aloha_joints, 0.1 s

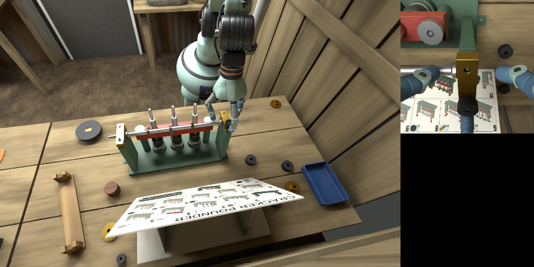R joints 10 0 123 8 33 -76, 401 -62 212, 24 0 -97, 49 86 13, 73, tips 0 -44 147, 38 22 147, -38 22 146. Torso joints 238. Base. Camera 756 -238 685, -55 14 -82, 19 98 4
[0.181, 0.006, 2.153, 0.139, 0.584, -1.326, 0.51, 0.000, -0.044, 0.147, 0.038, 0.022, 0.147, -0.038, 0.022, 0.146, 0.238, 0.000, 0.000, 0.000]

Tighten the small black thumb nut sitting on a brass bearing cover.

[0.175, 0.033, 2.094, 0.106, 0.676, -1.291, 0.46, 0.000, -0.039, 0.147, 0.034, 0.019, 0.147, -0.034, 0.020, 0.146, 0.238, 0.000, 0.000, 0.000]
